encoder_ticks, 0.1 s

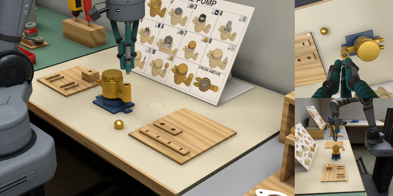R joints -52 64 11 99 -23 82 -64, 473 58 143, 1 1 -100, -47 88 0, 10. Torso joints 631. Camera -300 -847 633, 61 65 -44, 73 -69 -1
1460,2775,2171,3173,1785,2986,1317,10,631

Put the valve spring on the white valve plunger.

1456,2774,2169,3184,1787,2981,1300,7,631
